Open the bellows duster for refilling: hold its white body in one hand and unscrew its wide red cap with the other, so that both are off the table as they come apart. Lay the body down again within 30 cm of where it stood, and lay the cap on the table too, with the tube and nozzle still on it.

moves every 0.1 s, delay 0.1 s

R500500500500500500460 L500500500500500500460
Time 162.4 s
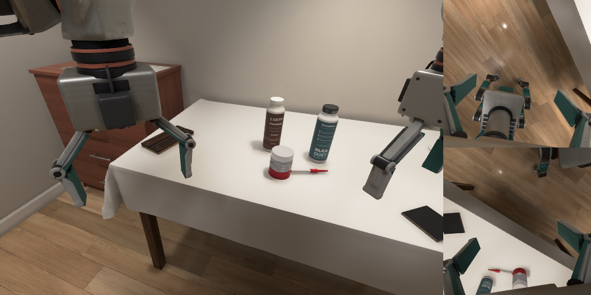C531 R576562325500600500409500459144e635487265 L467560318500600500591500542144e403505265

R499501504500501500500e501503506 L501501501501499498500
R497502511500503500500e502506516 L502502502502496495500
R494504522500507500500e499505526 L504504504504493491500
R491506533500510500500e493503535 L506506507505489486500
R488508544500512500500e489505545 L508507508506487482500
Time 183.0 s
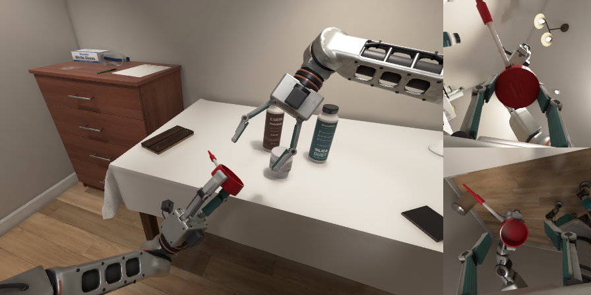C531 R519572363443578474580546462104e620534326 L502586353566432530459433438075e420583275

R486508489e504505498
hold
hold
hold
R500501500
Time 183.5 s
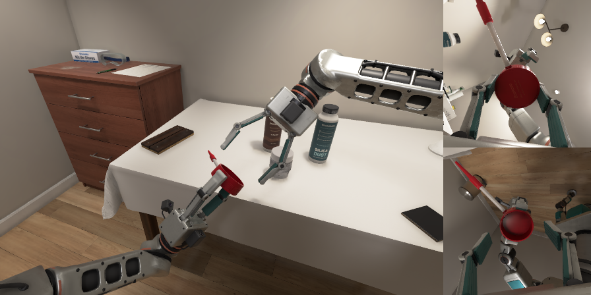C531 R513575357434568470574555461104e622537325 L502586353566432530459433438075e420583275

hold
hold
R496504498
R491509496
R486515494500499500500
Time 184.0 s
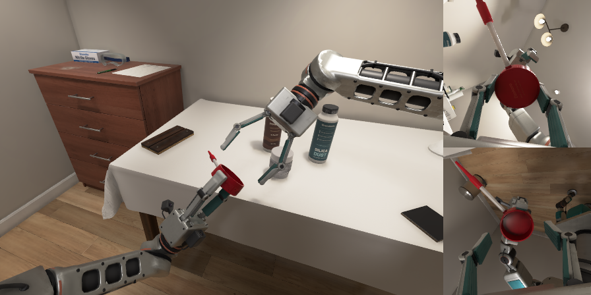C531 R512576357433568470574555461104e622537325 L502586353566432530459433438075e420583275

R483518493
R484517493
R486515493
R490510495e495497503
R493507497e497494501
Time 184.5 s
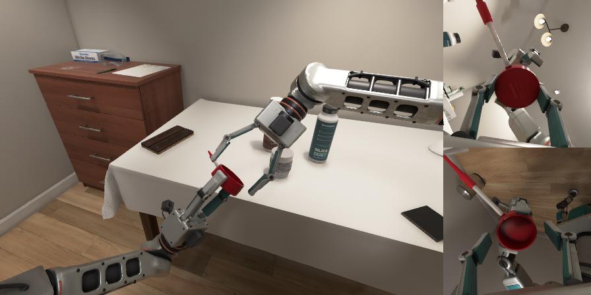C531 R506582354434568469574555462104e619538327 L502586353566432531459433438075e420583275

hold
hold
hold
R500500500500500500460
R500500500500500500460
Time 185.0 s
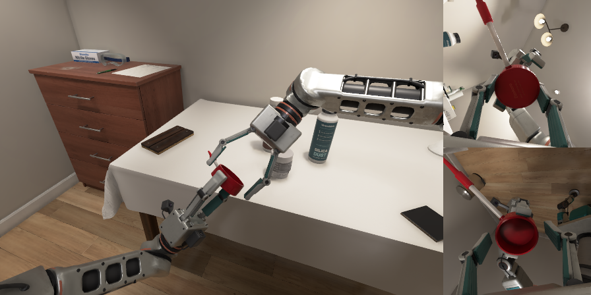C531 R505583354434568469574555462104e619537328 L502586353566432531459433438075e420583275

R500500500500500500460
R500500500500500500468
hold
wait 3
L500499500500500500528
R501500500 L501499500
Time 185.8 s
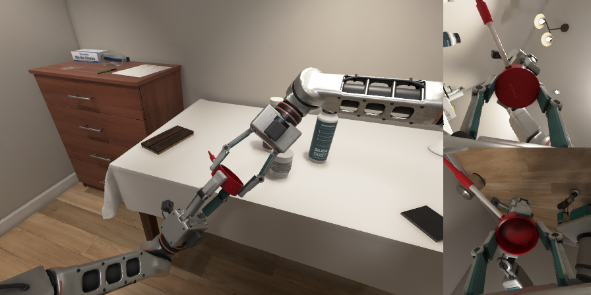C531 R505583354434568469574555462075e619537328 L502586353566432530459433438075e420583275

hold
R502499501
R503496502 L496505498
R506493503 L490511495
R512489506 L481519492
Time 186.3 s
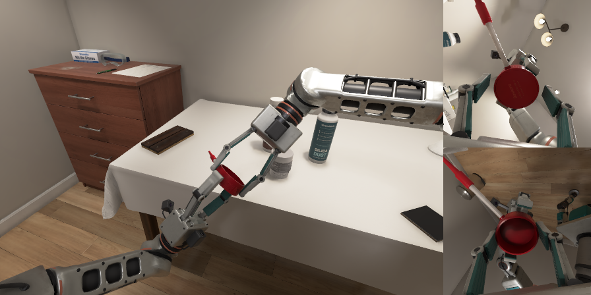C531 R505583354434568469574555462075e619537327 L502586352566432530459433438104e420583275

R519486508 L476523489
R529487511500502497500 L476524489
R539491513499504493500 L478523490
R549496516498507487500 L483518492
R556501518497510483500 L487514494
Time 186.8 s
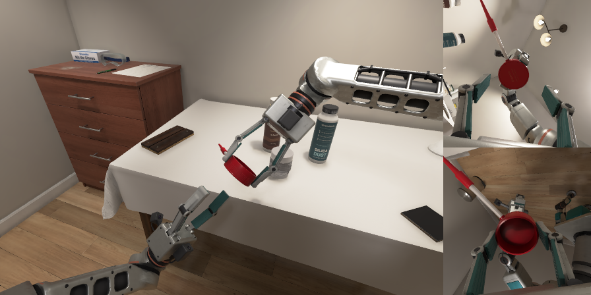C531 R516578358436571471575552459075e624535324 L493595348566432531459433438103e415588271

R560505519498512480500
R562508519498513479500 L497503498
R563510519499513479500e512497489
R563513518499514479500
R563515519500514479500
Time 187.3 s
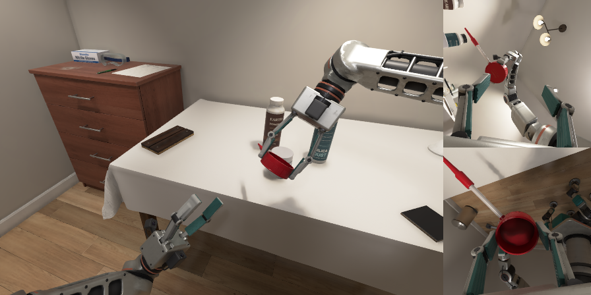C531 R540581366452585478578530445075e630532318 L491598347566432530459433438104e414590271

R562516519501515479500
R562518518502515479500
R561521518503516480500
R560524518503516480500
R559526518504516481500e509509492
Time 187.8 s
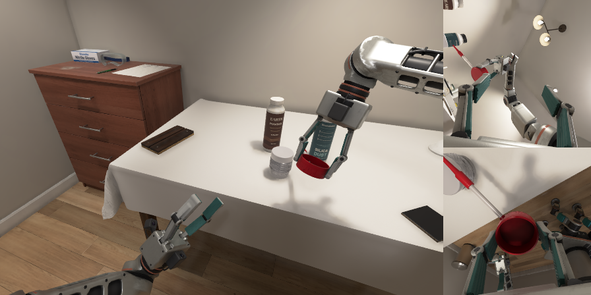C531 R565588373473596488570511429075e634532314 L491597347566432530459433438104e414589270

R557529517505516481500
R554533516506516482500
R550539515506514485500
R545543513505511488500
R535546510
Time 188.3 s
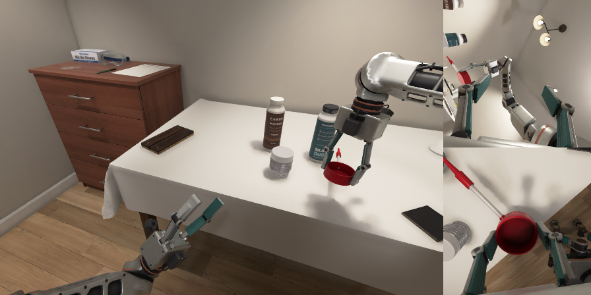C531 R587600380495600498554501416075e638537311 L491597347566432530459433438103e414589270

R525545507
R514541504
R507536501
R502529500
R500523500
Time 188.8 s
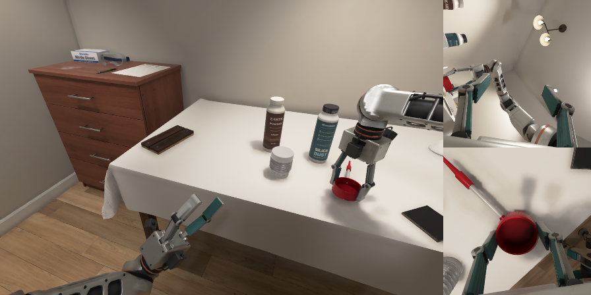C531 R595618382500600500551500414075e639541311 L491597347566432531459433438104e414589270

R500514500
R500507500
hold
hold
R500501500500501500528
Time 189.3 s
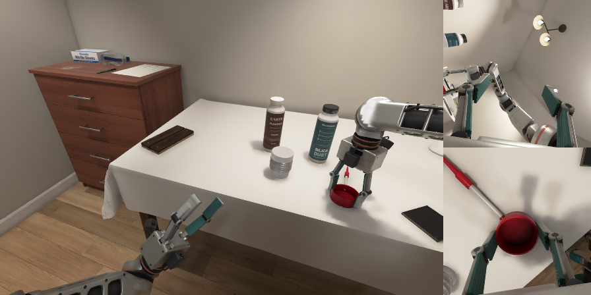C531 R596622382500600500551500414075e638541311 L491597347566432530459433438104e414589270

R500500500
hold
R499498500
R499493500
R500488500
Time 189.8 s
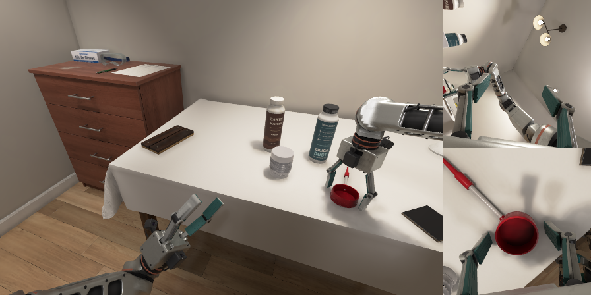C531 R595622382500600500550500414104e639541311 L491597347566432530459433438104e414589270

R500480500
R500471500e501497498
R500460500e501495498
R500453500e500493499
R500448500
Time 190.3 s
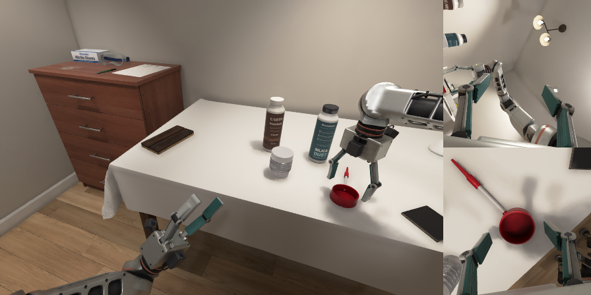C531 R595610382499600500550501414104e639540310 L490598347566432530459433438104e414589271

R500448500 L500501500
R499453500
R500464500
R500478500
hold
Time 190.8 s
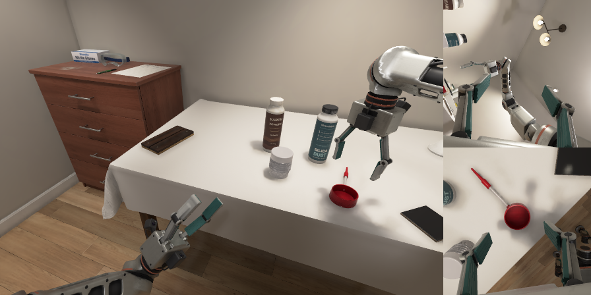C531 R595593382499600501550501414104e638536310 L490598347566432530459433438104e415590271

R500497500
hold
hold
hold
hold
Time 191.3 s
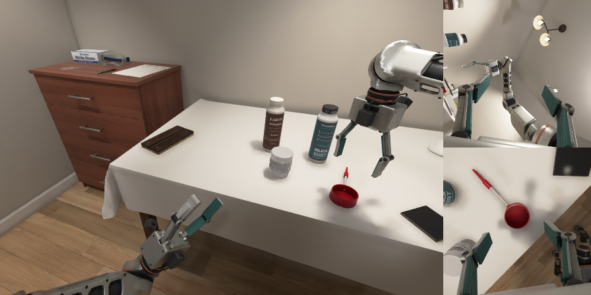C531 R595592382500600500550500414104e638535310 L490598347566432530459433438104e415590270

hold
hold
hold
hold
hold
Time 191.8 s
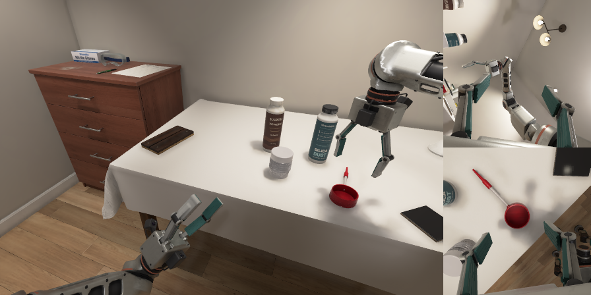C531 R595592382500600500550500414104e638535310 L490598347566432530459433438104e415590270

done
